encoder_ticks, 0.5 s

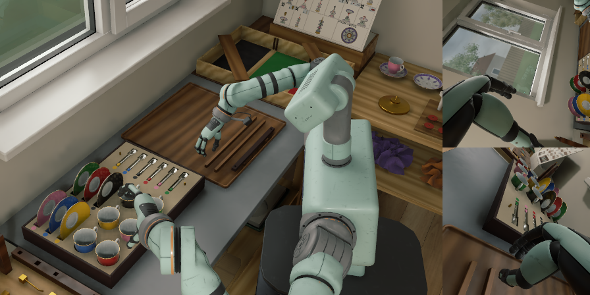R joints -3 86 -1 118 109 -51 -13, 403 -360 79, 0 0 -100, 69 72 0, 27, tips 13 19 104, 18 59 105, 3 59 105. L joints 33 85 22 109 137 -72 -16, 470 310 452, 59 -26 -77, -30 81 -50, 81, tips 13 10 103, 18 -89 104, 3 -90 105. Torso joints 196. Camera 241 1026 1259, 7 -77 -64, -99 -15 7
2010,3025,2033,3388,3284,1467,1897,27,13,19,104,18,59,105,3,59,105,2426,3015,2301,3283,3609,1225,1865,81,13,10,103,18,-89,104,3,-90,105,196

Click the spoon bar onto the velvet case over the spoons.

2024,2988,2063,3262,3625,1139,1465,26,13,20,105,18,58,105,3,59,105,2428,3018,2302,3282,3611,1224,1866,81,13,10,103,18,-89,104,3,-89,105,195
